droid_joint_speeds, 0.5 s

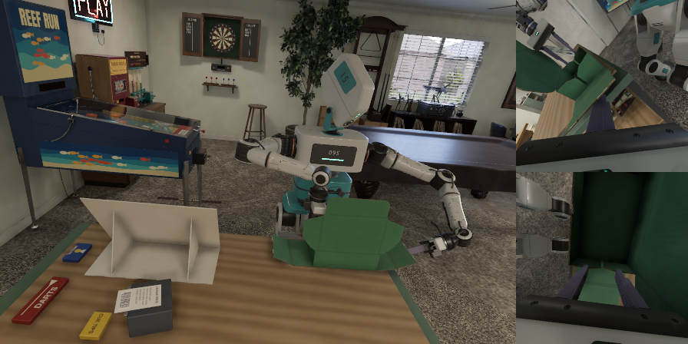R joints 100 33 -100 103 -82 84 -19, 441 -120 910, 0 0 -100, 100 -3 0, 64. L joints 61 67 -87 79 -26 70 -150, 433 246 844, -2 -90 -43, -75 30 -59, 0. Torso joints 326. Base. Camera 1368 -394 1548, -92 4 -38, 1 100 9

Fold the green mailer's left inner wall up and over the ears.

[0.00, 0.00, 0.00, 0.00, 0.00, 0.00, 0.00, 0.50, 0.24, 0.09, 0.11, 0.40, -0.42, -0.13, -0.04, 1.00, 0.000, 0.000, 0.000, 0.000]
